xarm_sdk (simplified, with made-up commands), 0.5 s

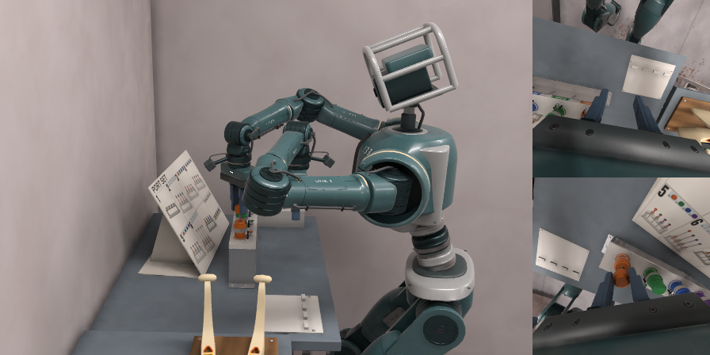R 455 96 973, -1 0 -100, 82 -57 -1, 27. L 289 132 995, -1 0 -100, -27 96 0, 45. Base. Camera -25 1522 1525, 26 -92 -29, -96 -28 2
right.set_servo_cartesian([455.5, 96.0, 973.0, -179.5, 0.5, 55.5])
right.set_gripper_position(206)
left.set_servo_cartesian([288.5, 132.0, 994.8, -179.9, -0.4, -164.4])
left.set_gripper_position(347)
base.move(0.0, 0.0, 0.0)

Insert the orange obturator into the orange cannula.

right.set_servo_cartesian([454.9, 96.6, 946.5, -179.5, 0.4, 55.4])
right.set_gripper_position(322)
left.set_servo_cartesian([288.4, 132.0, 994.6, -179.9, -0.4, -164.4])
